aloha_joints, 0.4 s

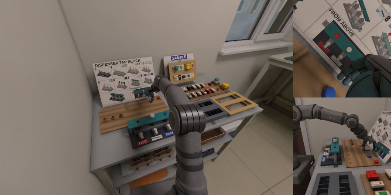R joints 6 29 3 76 11 39 -19, 627 -9 48, 0 0 -100, 99 15 0, 40, tips 13 13 104, 18 65 105, 3 65 105. Torso joints 412. Camera 25 142 537, 77 -15 -62, -20 -98 0
[0.112, 0.512, 0.044, 1.323, 0.185, 0.687, -0.333, 0.49, 0.013, 0.013, 0.104, 0.018, 0.065, 0.105, 0.003, 0.065, 0.105, 0.412]

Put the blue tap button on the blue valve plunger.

[0.113, 0.529, 0.046, 1.322, 0.186, 0.665, -0.336, 0.49, 0.013, 0.013, 0.104, 0.018, 0.065, 0.105, 0.003, 0.066, 0.105, 0.412]
